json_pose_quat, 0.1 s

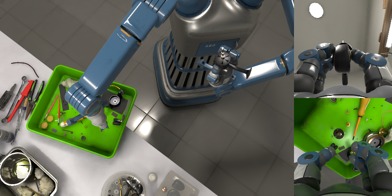R 469 -547 108, -5 -2 -100, -93 -35 5, 28, tips 0 -26 116, 15 24 118, -15 25 117. L 420 -150 308, 1 -31 95, 69 -69 -23, 22, tips 0 23 115, 15 -22 117, -15 -22 117. Camera 687 -402 901, -31 4 -95, 14 99 0
{"right": {"position": [0.469, -0.547, 0.108], "rotation": [0.021, 0.822, -0.569, -0.015], "gripper": 0.028, "thumb": [0.000, -0.026, 0.116], "index": [0.015, 0.024, 0.118], "middle": [-0.015, 0.025, 0.117]}, "left": {"position": [0.420, -0.150, 0.308], "rotation": [0.365, 0.056, 0.149, -0.918], "gripper": 0.022, "thumb": [0.000, 0.023, 0.115], "index": [0.015, -0.022, 0.117], "middle": [-0.015, -0.022, 0.117]}}

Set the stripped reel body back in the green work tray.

{"right": {"position": [0.463, -0.527, 0.152], "rotation": [0.037, 0.841, -0.539, -0.026], "gripper": 0.029, "index": [0.015, 0.025, 0.118]}, "left": {"position": [0.415, -0.163, 0.301], "rotation": [0.478, 0.121, 0.190, -0.849], "gripper": 0.007, "thumb": [0.000, 0.008, 0.107], "index": [0.006, -0.008, 0.109], "middle": [-0.007, -0.010, 0.111]}}
